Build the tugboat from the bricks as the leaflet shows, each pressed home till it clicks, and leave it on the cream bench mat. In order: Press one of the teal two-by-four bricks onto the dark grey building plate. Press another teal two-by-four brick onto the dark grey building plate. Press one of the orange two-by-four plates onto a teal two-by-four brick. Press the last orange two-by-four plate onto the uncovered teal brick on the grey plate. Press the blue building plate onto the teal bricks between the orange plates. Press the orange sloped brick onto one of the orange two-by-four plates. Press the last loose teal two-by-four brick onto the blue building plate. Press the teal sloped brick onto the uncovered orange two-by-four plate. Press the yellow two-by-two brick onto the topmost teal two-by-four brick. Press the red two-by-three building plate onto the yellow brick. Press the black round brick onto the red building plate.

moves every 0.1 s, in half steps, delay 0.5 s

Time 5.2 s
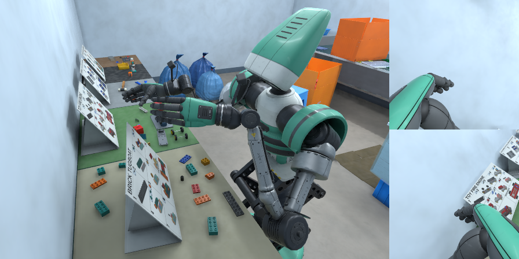C531 R436594470433528431428499569096t515488623i521606624m504606625r487607622l472604602e509646536 L481570407428524565569540561096t515512623i521394624m504394625r487393622l472396602e561643359

hold
Lm500502500
Li498500500m500519499r500511501l500502501
Li496500500m500544485r500542494l502524507
Li495500500m501555462r502563467l506554496
Lm502540457r503550448l507561468
Li498500500m502517470l505538455
Ll501510465
Lm500501494l500500486
Lm500500495r500500498l500498495
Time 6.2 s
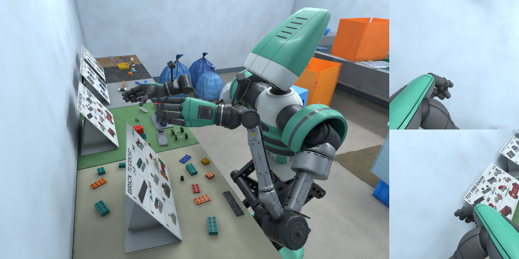C531 R436594470433528431428499569096t515488623i521606624m504606625r487607622l472604602e509646536 L481570407428524565569540561080t515512623i517394624m504440608r488438613l474424609e561643359

Lr500499496l500499497 B499499503
Lr500499496 B498495509
Lr500500498 B495490519
Lr500500499 B493485529
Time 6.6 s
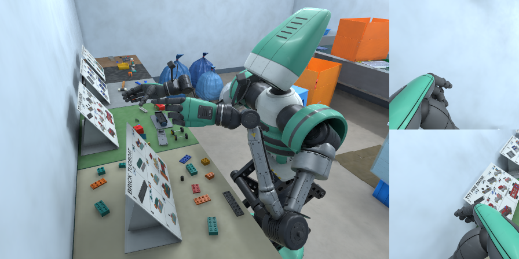C531 R436594470433528431428499569096t515488623i521606624m504606625r487607622l472604602e509646536 L481570407428524565569540561071t515512623i515395624m506457577r490461570l478462563e561643359

B491480539
B489475547
B487471556
B485467563
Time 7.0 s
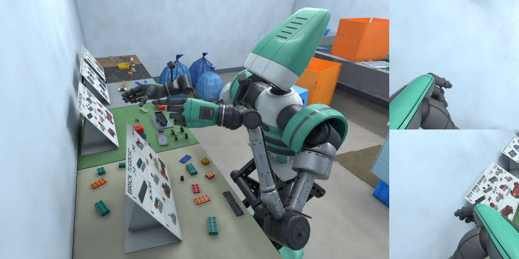C531 R436594467435528429426499568096t515488623i521606624m504606625r487607622l472604602e507646536 L482571405426524563567540563071t515512623i515394624m506457574r490460567l478461560e564643360

B484463570
B483460576
B483457580
B482455583
